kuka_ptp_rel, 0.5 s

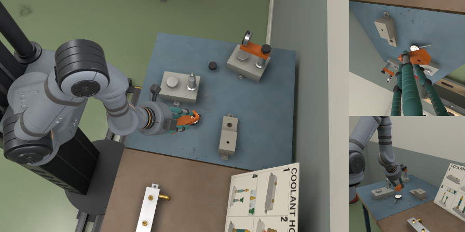R joints 64 -91 37 144 -3 -47 99, 473 95 148, 46 44 -77, -53 -56 -64, 40. Torso joints 865. Base. Camera 561 -326 1074, -12 41 -90, 98 20 -4

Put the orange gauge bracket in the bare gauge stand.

PTP_REL {A1 -6.90, A2 -29.38, A3 1.05, A4 -9.33, A5 65.91, A6 0.66, A7 -22.38}
GRIP(26.1)
